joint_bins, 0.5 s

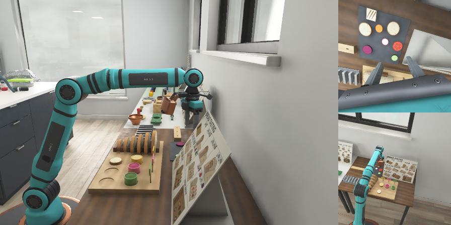R joints 22 17 71 0 92 153, 775 -285 172, -1 0 -100, 9 -100 0, 64. Base. Camera 318 -1196 520, 34 90 -27, 94 -35 1

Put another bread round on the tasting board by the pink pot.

124 150 119 128 117 148 148 128 128 128
